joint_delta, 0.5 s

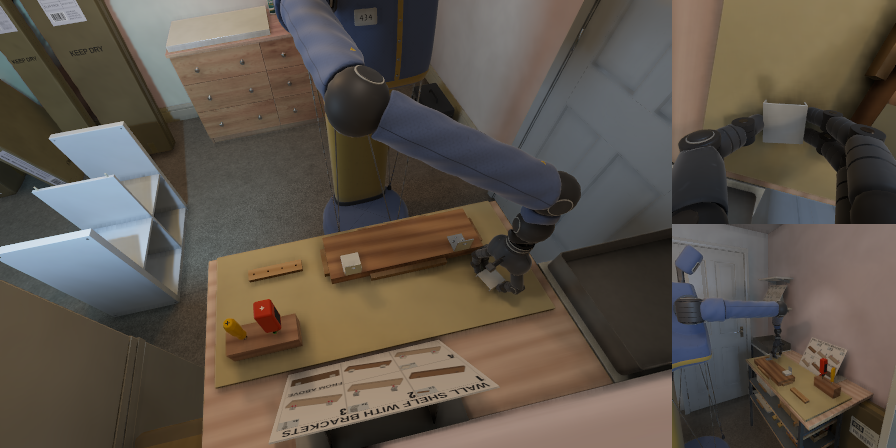R joints 91 1 -115 70 -67 9 -35, 835 135 51, 0 -1 -100, -96 -28 0, 49, tips 0 -36 176, 15 35 178, -15 35 178. Torso joints 828. Camera 1126 -333 914, -57 7 -82, 22 97 -7

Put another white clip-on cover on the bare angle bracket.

R574518501576488540395485t500524493i500481495m500481495 T501
